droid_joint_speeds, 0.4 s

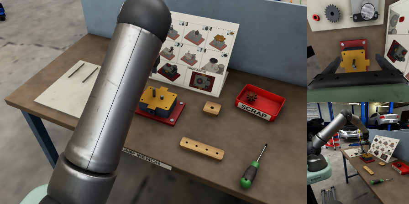R joints 6 46 30 85 -26 56 121, 620 131 123, 0 0 -100, 100 -1 0, 110. Torso joints 588. Camera -47 -217 741, 64 31 -70, 43 -90 -1

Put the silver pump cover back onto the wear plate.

[-0.45, 0.25, -0.08, -0.53, 0.03, 0.24, 0.19, 0.00, 0.000]
